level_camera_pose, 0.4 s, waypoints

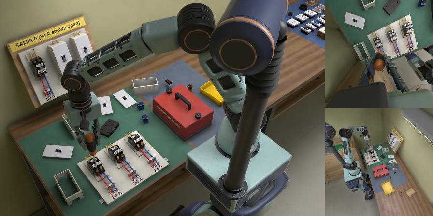R -229 901 732, 1 100 1, 87 -1 49, 32. Base. Camera 1920, 0 71 70, 100 -1 0
R443725433501600501587499549032 B500500500

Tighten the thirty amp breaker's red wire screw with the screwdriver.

R441726433500600500590500457000
